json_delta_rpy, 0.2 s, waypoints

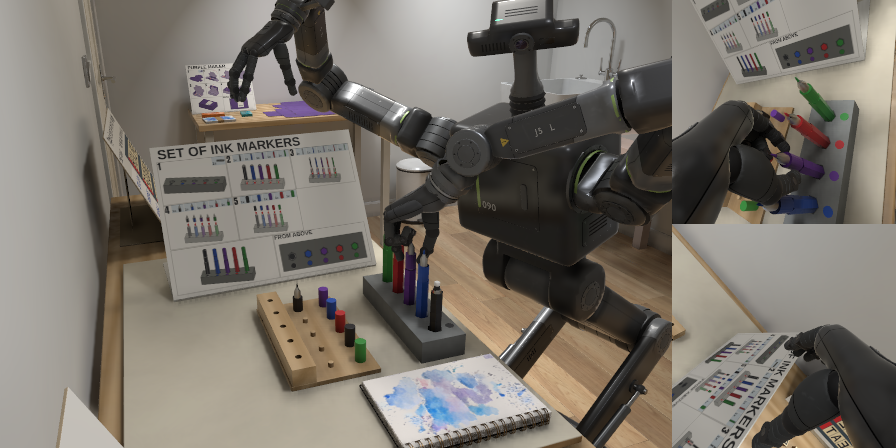R 449 -338 373, 0 0 -100, 100 0 0, 96, tips 15 -12 123, 21 106 124, 4 106 125, -13 107 122, -28 104 102. L 401 38 138, 0 0 -100, -40 92 0, 12, tips 15 -28 124, 15 -66 126, 6 -44 74, -10 -40 66, -21 -39 59. Base. Camera 1026 709 536, -54 -77 -35, -81 58 -2

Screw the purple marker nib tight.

{"right": {"position": {"x": 0.0, "y": -0.9, "z": -0.1}, "rotation": {"roll": -0.1, "pitch": 0.0, "yaw": 0.0}}, "left": {"position": {"x": -0.7, "y": -0.3, "z": 0.4}, "rotation": {"roll": 0.0, "pitch": -0.5, "yaw": 15.2}, "thumb": {"thumb_x": -0.2, "thumb_y": 0.1, "thumb_z": 0.0}, "index": {"index_x": -0.4, "index_y": 0.9, "index_z": -0.1}, "middle": {"middle_x": 0.0, "middle_y": -0.6, "middle_z": 0.1}, "ring": {"ring_x": 0.0, "ring_y": -0.2, "ring_z": -0.2}, "little": {"little_x": -0.6, "little_y": 0.1, "little_z": -0.7}}, "base": {"forward": -0.1, "left": 0.0, "turn_left": 0.0}}
